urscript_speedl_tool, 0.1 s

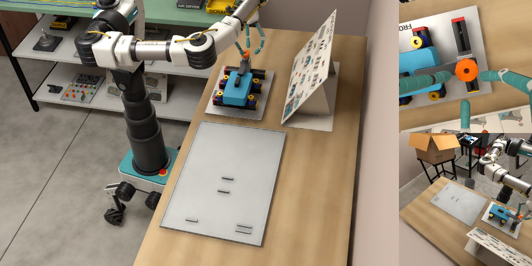R 86 1217 1603, 0 100 0, 85 0 52, 47, tips 0 -30 200, 26 15 200, -26 15 200. Base. Camera 1375, -7 72 69, 100 9 0

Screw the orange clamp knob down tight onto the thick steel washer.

speedl(in_tool([0.004, -0.005, -0.002, 0.00, 0.01, -0.04]), a=5)
rq_move(183)
set_thumb([0.000, 0.000, 0.000])
set_index([0.000, 0.000, 0.000])
set_middle([0.000, 0.000, 0.000])
set_base([0.000, 0.000, 0.00])
